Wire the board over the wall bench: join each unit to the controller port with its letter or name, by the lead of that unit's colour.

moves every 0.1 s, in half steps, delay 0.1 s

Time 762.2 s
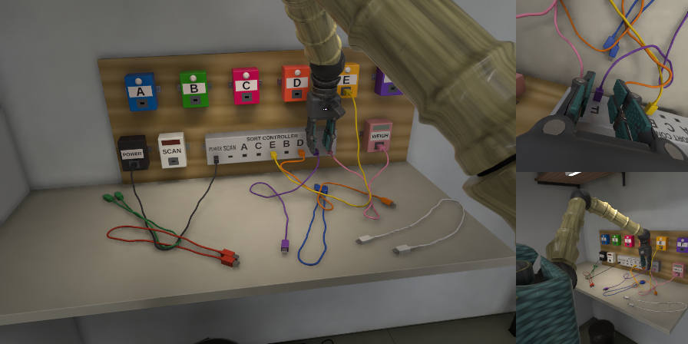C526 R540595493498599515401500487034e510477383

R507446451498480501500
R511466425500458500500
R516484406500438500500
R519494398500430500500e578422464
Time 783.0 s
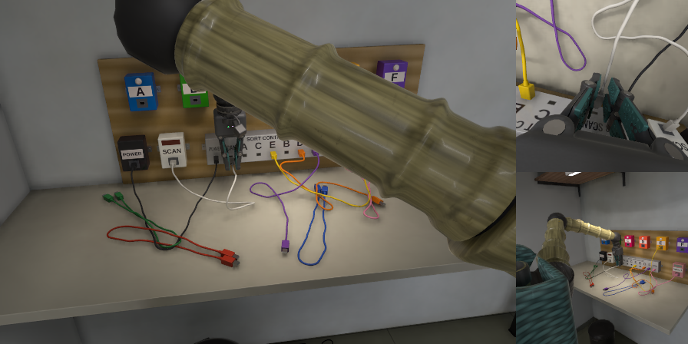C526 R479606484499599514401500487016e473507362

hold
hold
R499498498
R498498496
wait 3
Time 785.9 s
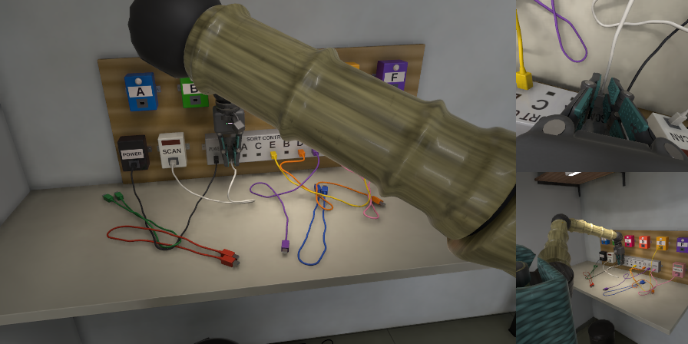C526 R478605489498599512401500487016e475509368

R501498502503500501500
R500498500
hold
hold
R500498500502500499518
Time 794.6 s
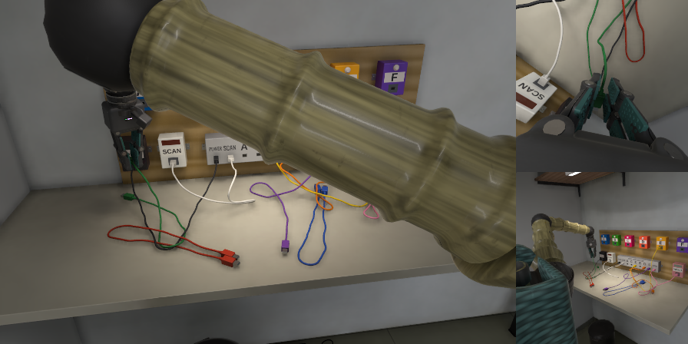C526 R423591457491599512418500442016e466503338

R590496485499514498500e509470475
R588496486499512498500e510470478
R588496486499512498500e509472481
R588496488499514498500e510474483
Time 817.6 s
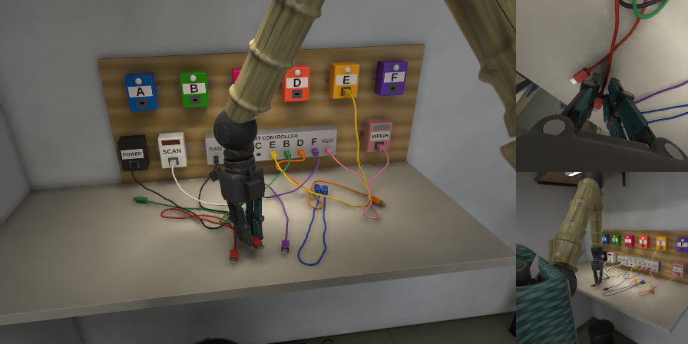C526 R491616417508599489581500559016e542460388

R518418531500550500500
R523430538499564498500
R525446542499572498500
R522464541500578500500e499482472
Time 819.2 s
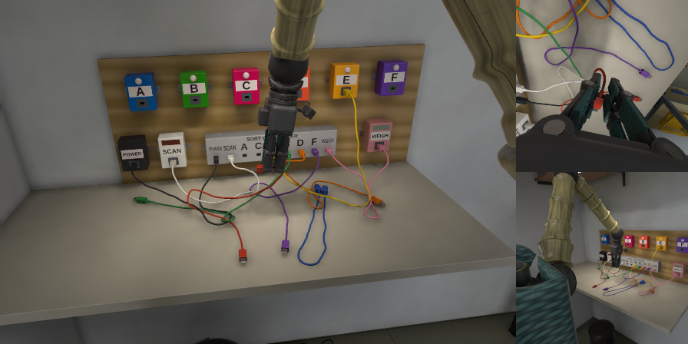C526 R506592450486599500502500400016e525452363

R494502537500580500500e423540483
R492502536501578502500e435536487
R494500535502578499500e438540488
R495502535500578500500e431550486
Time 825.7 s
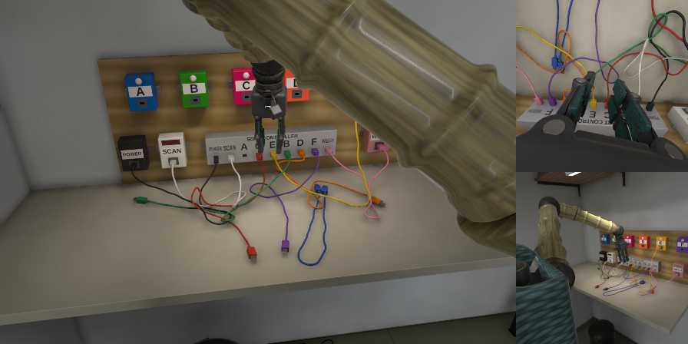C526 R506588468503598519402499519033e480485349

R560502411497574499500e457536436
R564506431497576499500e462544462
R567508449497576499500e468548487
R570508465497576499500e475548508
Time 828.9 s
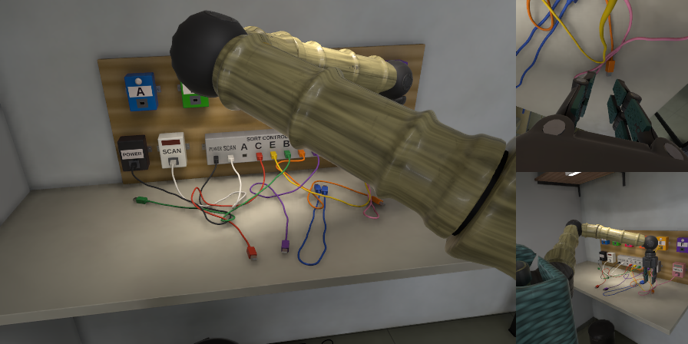C526 R575605456503600495594499533033e483520386

R521558493498478501500e512516523
R523566492498476501500e516522528
R517560493500482500500e511520521
R509548496500490500500e506518515
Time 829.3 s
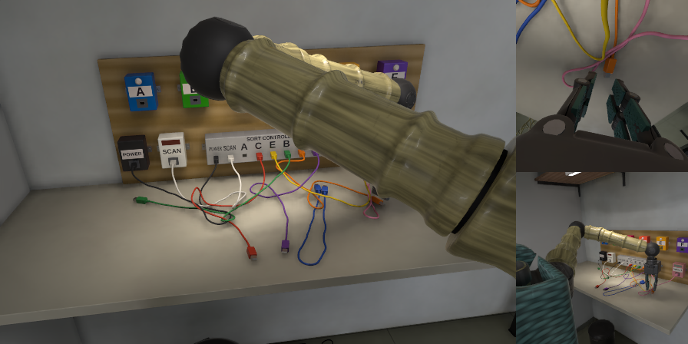C526 R579616455503600494589500546030e485523390

R501536502
R495524509
R490512517
R484504524
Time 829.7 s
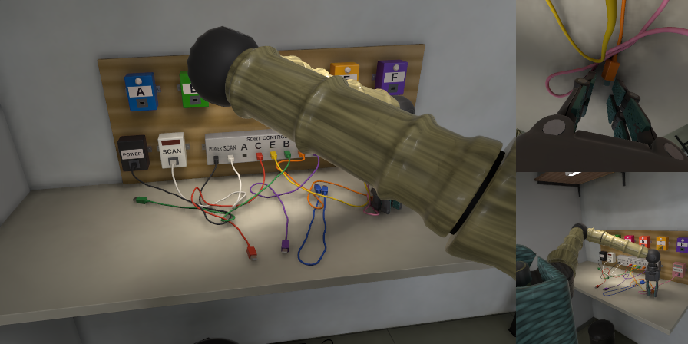C526 R579625456503600494586500550030e486526393

R482506529
R483504531502500499500
R483504531
R482504529e499514503
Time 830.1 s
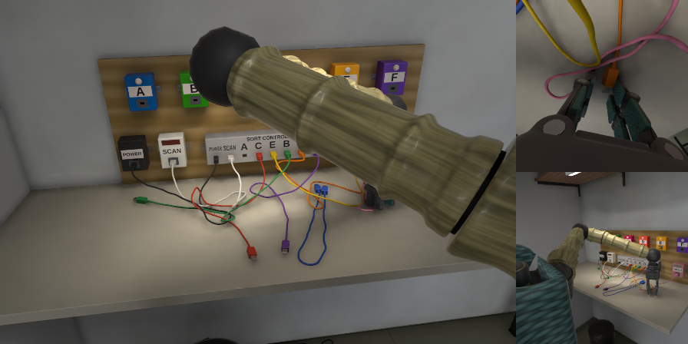C526 R576625461503600494586501551030e487526393

R483506527e500516504
R486506523e499510503
R491506515e502506504
R496506506e497506499
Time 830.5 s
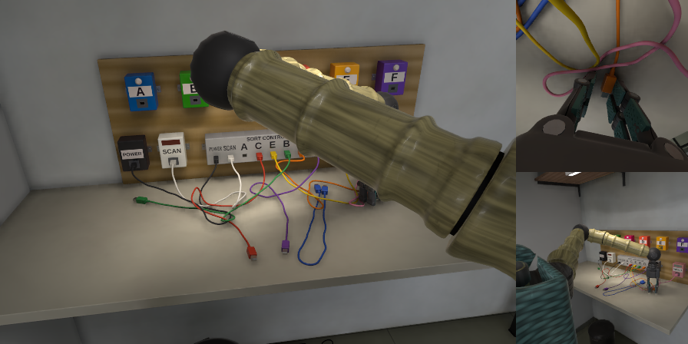C526 R573625467503600494586501551030e487527394

hold
hold
R499502503500502500470
R502498504
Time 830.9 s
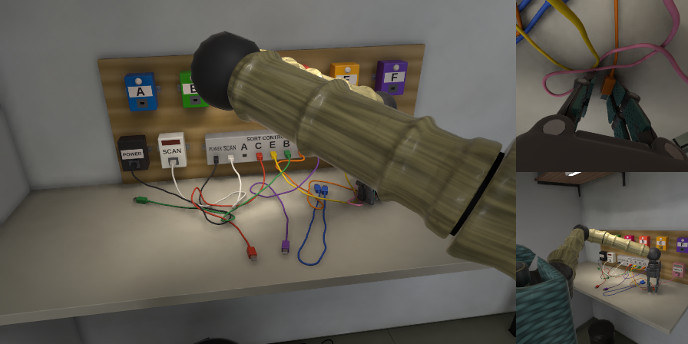C526 R573625467503600495586501551030e487528394

hold
R504498498
R509496485
R517492469
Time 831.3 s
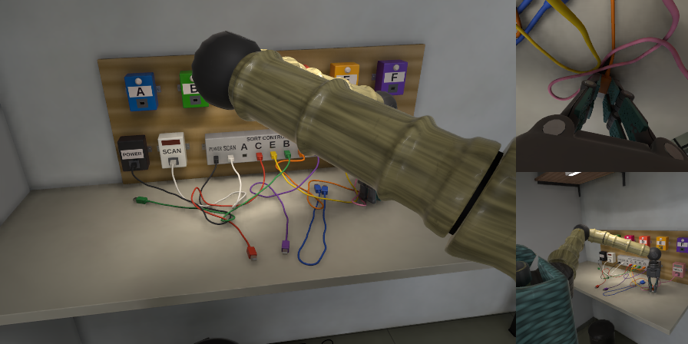C526 R573625467502600494586501550016e487527394

R522490449502502499500e489490485
R526490434502504499500e488490483
R529490422500506500500e491486484
R527492416498508501500e491488484
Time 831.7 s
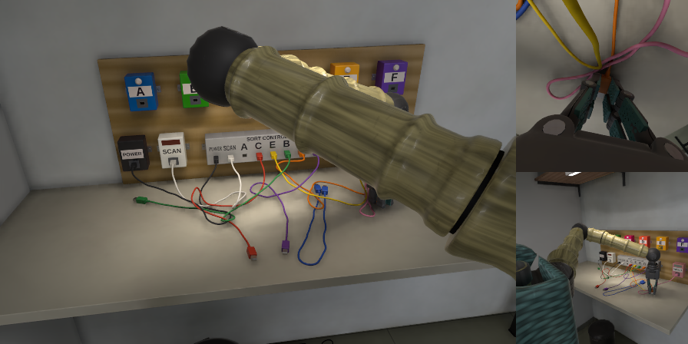C526 R578624458503600496587500549016e486525392

R524494414497508499500e488490481
R515496415497506499500e483488477
R504496413499506498500e479486467
R492496412500506500500e474488461
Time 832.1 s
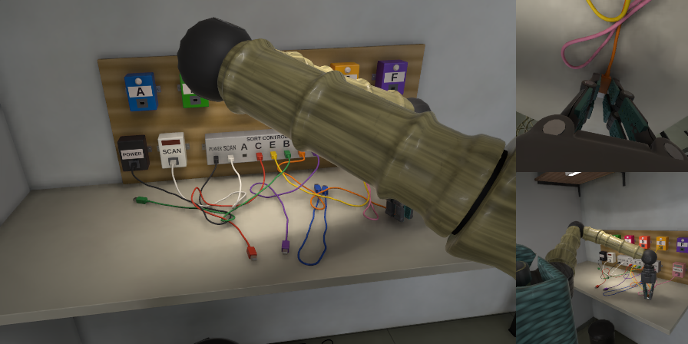C526 R583622440502600495590500544016e483522387

R482496414498506501500e469490454
R474500415e467490449
R469502418498504501500e464486442
R466500421500504500500e467488438
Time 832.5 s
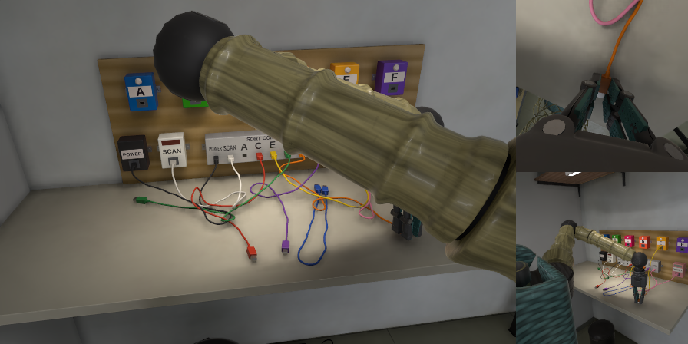C526 R579622419502600495591500540016e475518374

R467502438500504500500e469492444
R466504462e476496454
R471508499
R479510527
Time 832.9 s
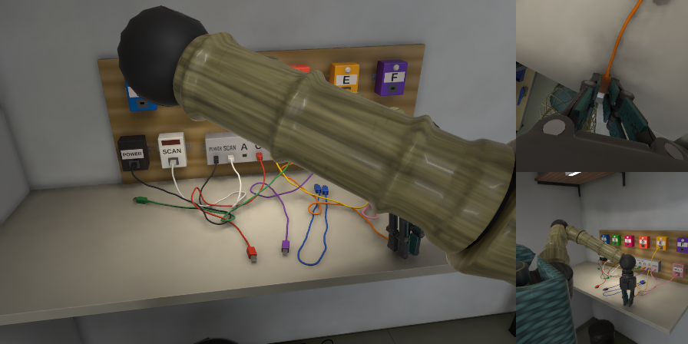C526 R572623408502600495592500538016e470518364

R487512530
R493512518
R497506508500502500500
hold
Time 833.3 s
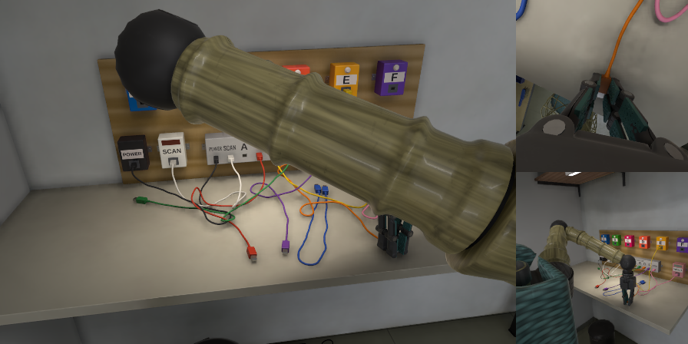C526 R569625413502600495592500538016e470518365

hold
R500502500500500500516
R500500500
hold
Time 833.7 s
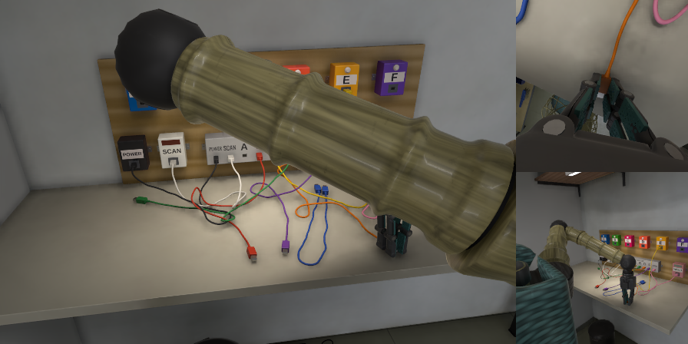C526 R569625413502600495593500537016e470518365

R499498503
R495496513e497506499
R490498526e498508501
R487500532e500506504
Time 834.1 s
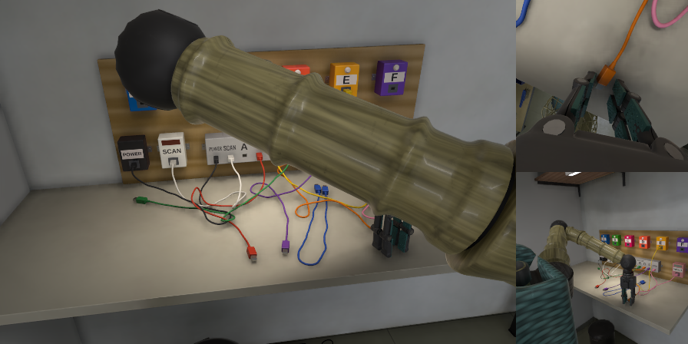C526 R568625415502600495593500537032e470519365

R489500529e502502506
R493502520e500506504
R498502510e499506503
R499500503e501500502
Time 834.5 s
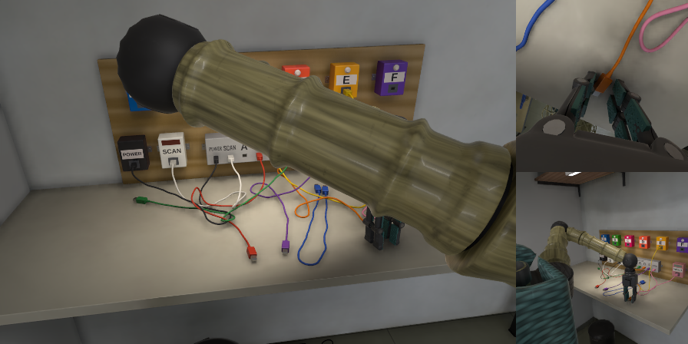C526 R566625421502600494593500537032e470520366

hold
hold
hold
hold
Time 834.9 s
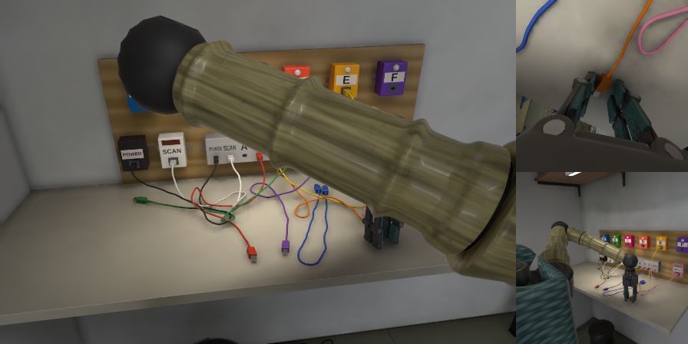C526 R566625421502600494593500537032e470520366

R500500500
hold
hold
hold
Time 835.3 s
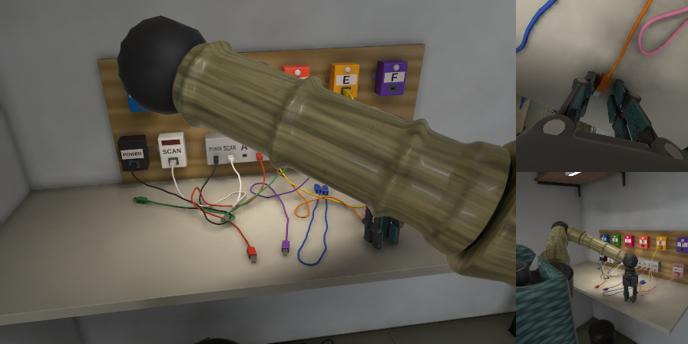C526 R566625421502600495593500537032e470520366

R500496509498514505503
R497494519496530511500
R496494526496534515500
R494496527496530517500e534480544
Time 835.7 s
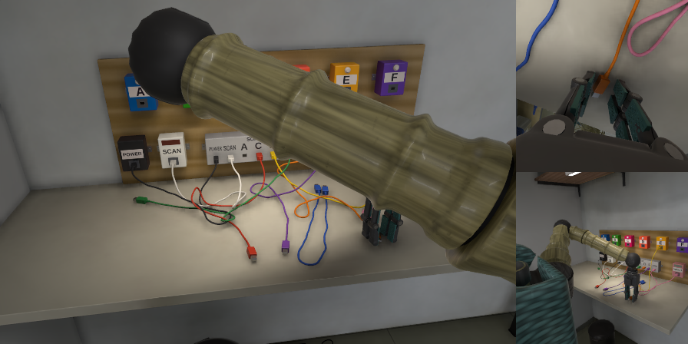C526 R565625425494600492598507521035e475517372

R493496525496518517500e530484539
R495498519499506513500
R497500512500502509500
R498500505500500504500
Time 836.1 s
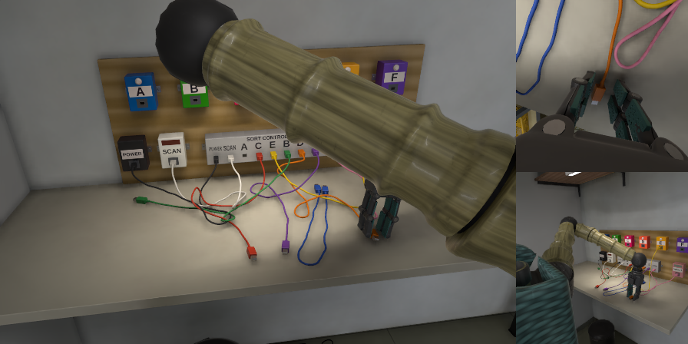C526 R564624429485598492598516513035e480514378

hold
hold
hold
hold
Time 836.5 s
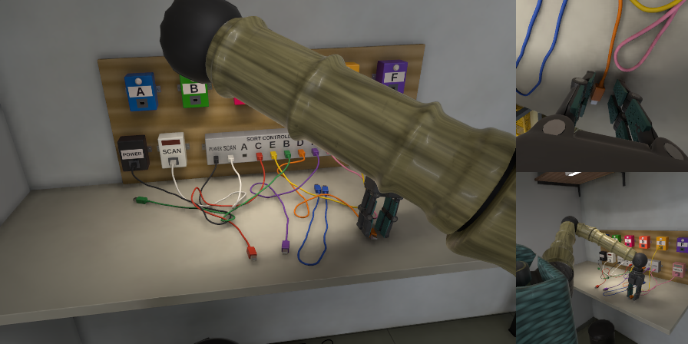C526 R564625430483598491598518513035e481514380

hold
hold
hold
hold
hold
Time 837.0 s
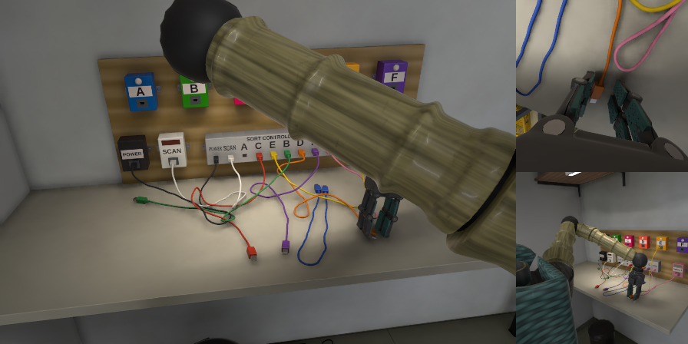C526 R564625430483598492598518513035e481514380

R496500511
R493500520
R493500520
R496500515
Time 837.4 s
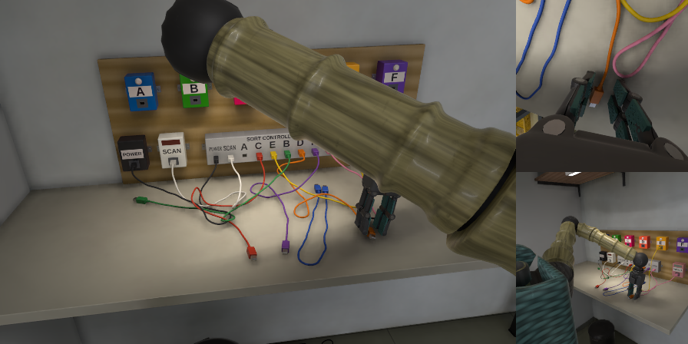C526 R563625433483598491598518513035e481514380

R499500507
hold
hold
R500500500500500500465
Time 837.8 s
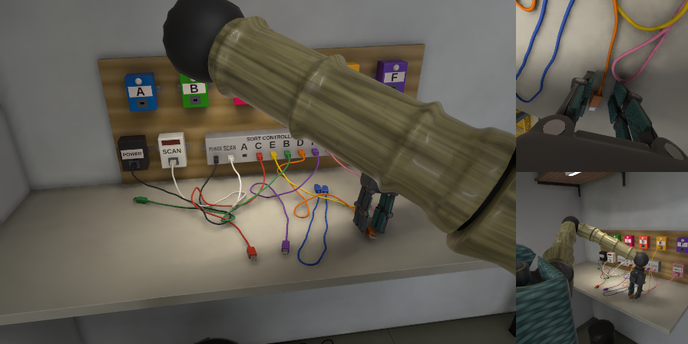C526 R563625434483598492598518513035e481514381

hold
hold
hold
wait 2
R490488482502498488500
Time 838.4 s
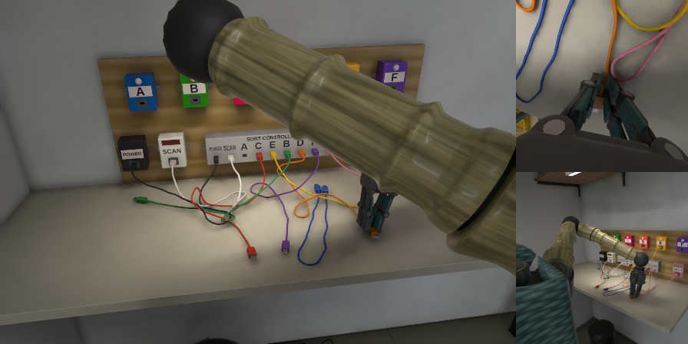C526 R563625434483598491598518513017e481514381

R479474467505494476500e433522411
R470448467506478473500e430518393
R470428476505462481500e450498404
R475416491502452490500e475474428
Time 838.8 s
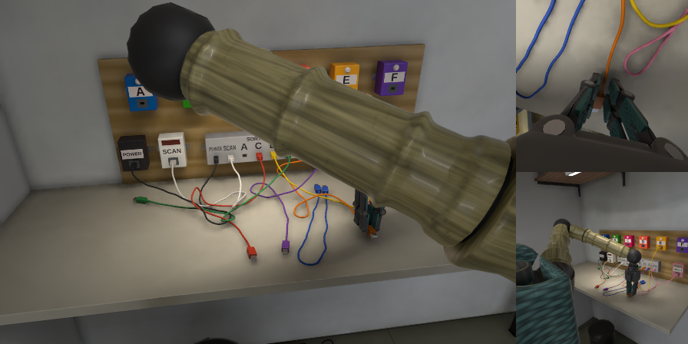C526 R559619430497600494598504520017e471516366

R478418510499446498500e494458450
R477420518498440501500e506450463
R475420517500436500500
R477426517500432500500
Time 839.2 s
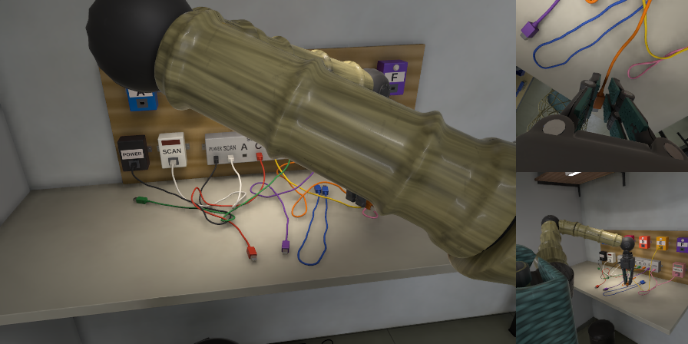C526 R553602430503600495582500557017e469508353

R477440518500428500500e517446473
R478452525500424500500e519450479
R479460527500424500500e521450482
R478460525500424500500e526446484
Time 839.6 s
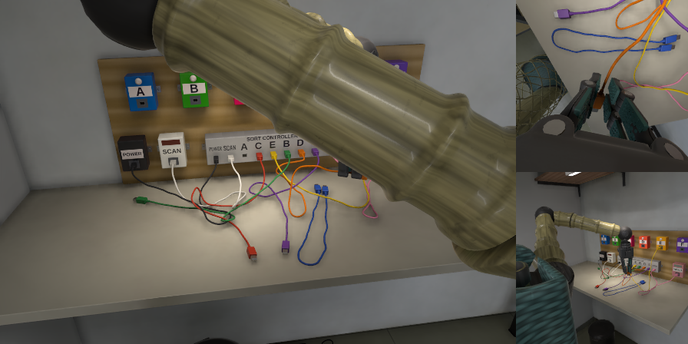C526 R548588435506600497541500591017e472496346

R480458524500424500500e530444485
R480458524501424502500e533444486
R481460526501426502500
R479460527502426499500
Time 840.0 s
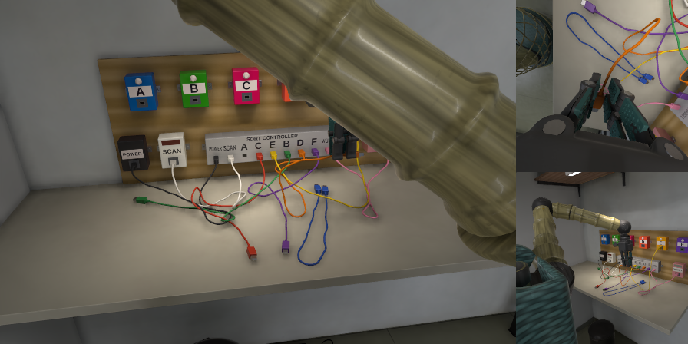C526 R543579440506600501485500599017e479484343

R480460528502424499500e543442493
R477462547500424500500e548450514
R476466569500426500500e554454535
R476468585501426502500e562458547
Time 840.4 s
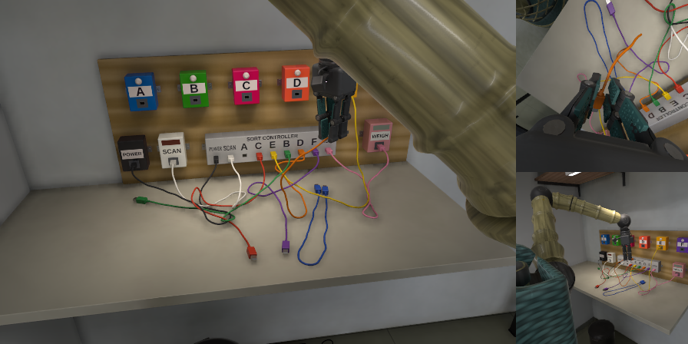C526 R538570450505600504429500570017e491470346

R476468586501426502500e566462552
R476466585503424501500e567466554
R476466585503426501500
R476476586503434501500
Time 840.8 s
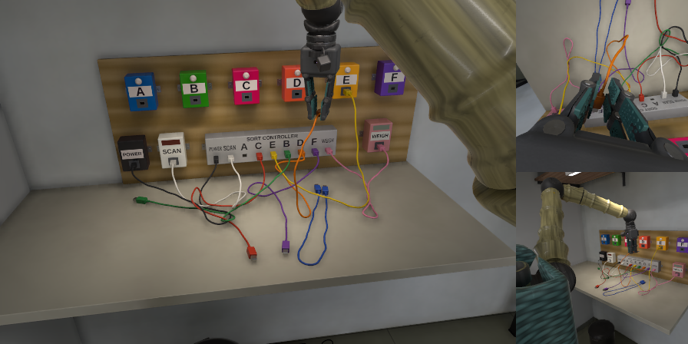C526 R532563469501600506402500520017e505463358

R479488588503446501500
R484502570500468500500e530514559
R491508550500488500500e510522544
R496508526
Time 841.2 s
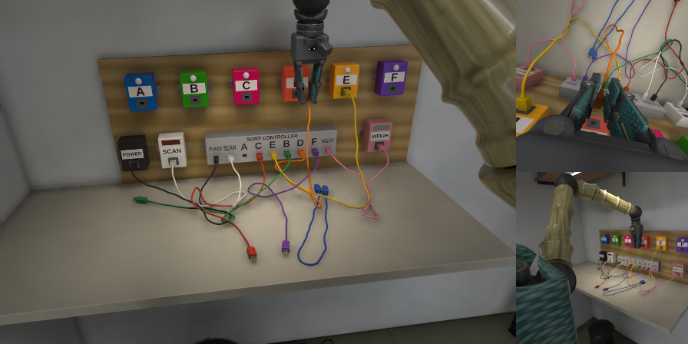C526 R528561484499600505401500488017e513463368

R499500507
R502496499
hold
R498496496
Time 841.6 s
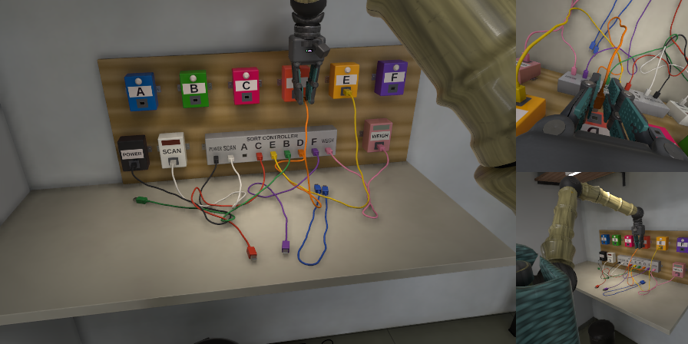C526 R528563489499600506401500487017e513465371

hold
hold
hold
hold
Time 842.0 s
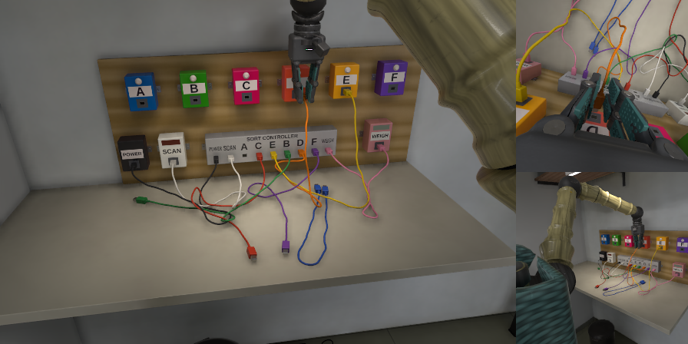C526 R528562488499600506401500487017e513465372

hold
R499494494
hold
R500496496
